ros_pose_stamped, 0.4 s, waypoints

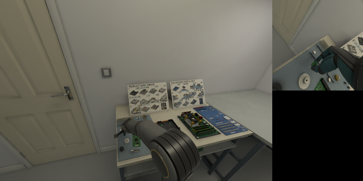R 490 146 42, 0 0 -100, 99 17 0, 2, tips 13 28 104, 13 48 105, 5 37 56. Base. Camera 30 143 629, 87 -16 -46, -18 -98 0
pose: {position: {x: 0.4900, y: 0.1460, z: 0.0422}, orientation: {x: -0.645, y: -0.764, z: -0.001, w: 0.000}}
gripper: {position: 0.0024}
thumb: {thumb_x: 0.0128, thumb_y: 0.0275, thumb_z: 0.1042}
index: {index_x: 0.0134, index_y: 0.0481, index_z: 0.1053}
middle: {middle_x: 0.0054, middle_y: 0.0370, middle_z: 0.0563}
base: {forward: 0.0000, left: 0.0000, turn_left: 0.000}

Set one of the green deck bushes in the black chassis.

pose: {position: {x: 0.5045, y: 0.0249, z: 0.0579}, orientation: {x: -0.733, y: -0.681, z: -0.002, w: 0.000}}
gripper: {position: 0.0000}
thumb: {thumb_x: 0.0134, thumb_y: 0.0330, thumb_z: 0.1029}
index: {index_x: 0.0144, index_y: 0.0420, index_z: 0.1031}
middle: {middle_x: 0.0054, middle_y: 0.0369, middle_z: 0.0552}
base: {forward: 0.0000, left: -0.0002, turn_left: 0.000}
